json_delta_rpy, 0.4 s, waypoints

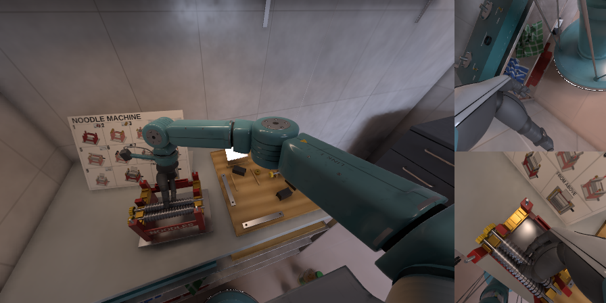R 424 81 922, -77 11 -63, 63 0 -78, 19, tips 16 30 124, 22 64 125, 4 64 125. L 25 337 610, -38 27 -89, -88 21 43, 96, tips 15 12 123, 21 -106 124, 4 -106 125. Base. Head -17 43. Camera 150 -24 1359, 69 -22 -69, -30 -95 0

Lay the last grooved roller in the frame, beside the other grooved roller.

{"right": {"position": {"x": 0.2, "y": -0.1, "z": -3.1}, "rotation": {"roll": -2.8, "pitch": 0.1, "yaw": 0.0}, "grip": 0.04, "thumb": {"thumb_x": 1.9, "thumb_y": 25.0, "thumb_z": -9.8}, "index": {"index_x": -1.4, "index_y": -16.4, "index_z": -6.4}, "middle": {"middle_x": 0.5, "middle_y": -10.6, "middle_z": -4.6}}, "left": {"position": {"x": 0.1, "y": -0.2, "z": 0.1}, "thumb": {"thumb_x": 0.0, "thumb_y": -0.1, "thumb_z": 0.0}}}
